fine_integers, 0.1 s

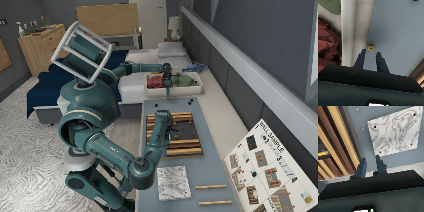R 378 -135 122, 0 0 -100, -1 -100 0, 27. L 449 557 78, 0 0 -100, -1 -100 0, 30. Base. Camera 355 -888 858, 1 85 -53, 100 -4 -5
37796,-13482,12200,31378,-156,-4,2736,44948,55678,7812,31389,-161,26,3049,0,0,0

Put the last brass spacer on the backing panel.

37797,-13477,12197,31375,-162,-16,2736,45010,55597,6812,31405,-150,33,3049,12,19,0
